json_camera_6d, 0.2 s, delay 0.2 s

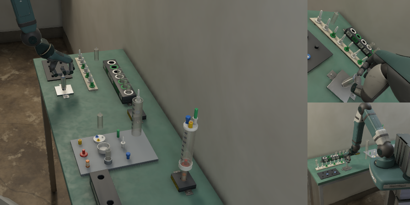R -375 -106 1754, -6 83 56, 92 -18 36, 0, tips 18 37 105, 19 56 106, 6 44 73. Base. Camera 980, 6 -83 -56
{"arm": {"position": [-0.375, -0.106, 1.754], "rotation": [-0.396, -0.532, 0.748, 0.916, -0.178, 0.359], "gripper": 0.000, "thumb": [0.018, 0.037, 0.105], "index": [0.019, 0.056, 0.106], "middle": [0.006, 0.044, 0.073]}, "base": [0.000, 0.000, 0.000]}

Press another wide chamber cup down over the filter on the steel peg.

{"arm": {"position": [-0.379, -0.093, 1.760], "rotation": [-0.396, -0.531, 0.749, 0.916, -0.177, 0.359], "gripper": 0.003, "thumb": [0.018, 0.034, 0.107], "index": [0.018, 0.061, 0.109], "middle": [0.007, 0.044, 0.073]}, "base": [0.000, 0.000, 0.000]}
